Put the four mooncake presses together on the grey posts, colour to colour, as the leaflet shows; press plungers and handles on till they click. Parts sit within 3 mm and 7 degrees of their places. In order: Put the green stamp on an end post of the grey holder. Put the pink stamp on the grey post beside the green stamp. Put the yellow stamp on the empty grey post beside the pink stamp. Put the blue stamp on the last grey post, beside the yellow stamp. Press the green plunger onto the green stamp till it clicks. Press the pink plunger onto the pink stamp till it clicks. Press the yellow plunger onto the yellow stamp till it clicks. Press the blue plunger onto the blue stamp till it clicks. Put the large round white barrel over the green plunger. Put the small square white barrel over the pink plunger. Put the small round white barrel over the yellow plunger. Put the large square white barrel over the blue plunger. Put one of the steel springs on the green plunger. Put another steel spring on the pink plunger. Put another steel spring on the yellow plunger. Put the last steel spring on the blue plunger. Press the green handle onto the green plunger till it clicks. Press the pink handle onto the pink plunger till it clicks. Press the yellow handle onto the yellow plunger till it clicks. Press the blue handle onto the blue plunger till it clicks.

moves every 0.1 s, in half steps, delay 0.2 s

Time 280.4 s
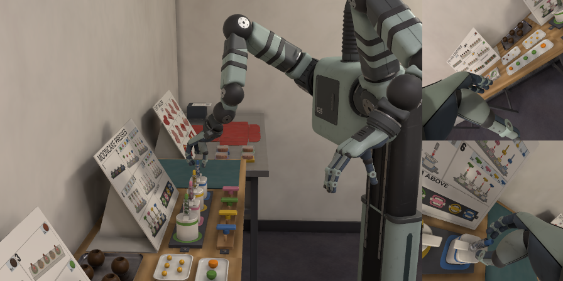C515 R487623647499600498419500559033t513516605i520562605m506562605r492534556e524519663 L567588490499600500597500524080t513510603i518411604m503411605r489410602e586497539

R525476480500530500500
R529494476500534500500
R532510476500538500500
R534526475500540500500
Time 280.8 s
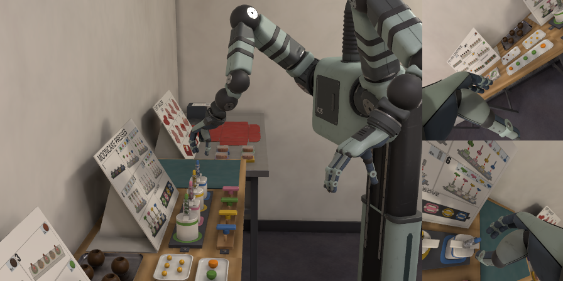C515 R492616643499600498433501574033t513516605i520562605m506562605r492534556e527516657 L567588490499600500597500524080t513510603i518411604m503411605r489410602e586497539

R535538474500540500500e493532438
R534546475500538500500e495536437
R534548475500538500500e493542447
R534550475500540500500
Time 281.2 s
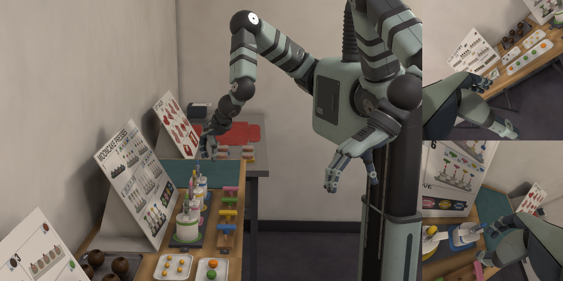C515 R498622638498600498453501588033t513516605i520562605m506562605r492534556e526522645 L567587490499600500597500524080t513510603i518411604m503411605r489410602e586497539

R534548475499540498500
R532548476499538498500
R532550476500538500500
R529546479500534500500
